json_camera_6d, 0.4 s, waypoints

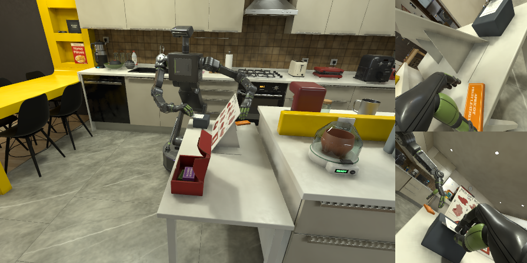R -48 -133 1609, 74 66 13, 63 -63 -45, 2, tips 15 37 124, 21 53 125, 3 54 125, -12 53 122, -27 50 109. L 363 -122 1648, 3 93 36, 57 -31 76, 96, tips 15 12 123, 21 -104 125, 4 -106 125, -13 -107 122, -28 -105 102. Base. Camera 1394, 2 -90 -43
{"right": {"position": [-0.048, -0.133, 1.609], "rotation": [0.215, -0.417, 0.883, 0.633, -0.628, -0.451], "gripper": 0.002, "thumb": [0.015, 0.037, 0.124], "index": [0.021, 0.053, 0.125], "middle": [0.003, 0.054, 0.125], "ring": [-0.012, 0.053, 0.122], "little": [-0.027, 0.050, 0.109]}, "left": {"position": [0.363, -0.122, 1.648], "rotation": [-0.821, -0.178, 0.543, 0.571, -0.310, 0.760], "gripper": 0.096, "thumb": [0.015, 0.012, 0.123], "index": [0.021, -0.104, 0.125], "middle": [0.004, -0.106, 0.125], "ring": [-0.013, -0.107, 0.122], "little": [-0.028, -0.105, 0.102]}, "base": [0.000, 0.000, 0.000]}

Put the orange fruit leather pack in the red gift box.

{"right": {"position": [-0.048, -0.132, 1.609], "rotation": [0.215, -0.418, 0.882, 0.635, -0.627, -0.452], "gripper": 0.000, "thumb": [0.015, 0.041, 0.123], "index": [0.021, 0.050, 0.124], "middle": [0.004, 0.051, 0.124], "ring": [-0.012, 0.052, 0.122], "little": [-0.027, 0.051, 0.109]}, "left": {"position": [0.362, -0.127, 1.644], "rotation": [-0.987, -0.060, 0.151, 0.162, -0.401, 0.902], "gripper": 0.096, "thumb": [0.015, 0.012, 0.124], "index": [0.021, -0.106, 0.125], "middle": [0.004, -0.106, 0.125], "ring": [-0.013, -0.107, 0.122], "little": [-0.028, -0.104, 0.102]}, "base": [0.000, 0.000, 0.000]}
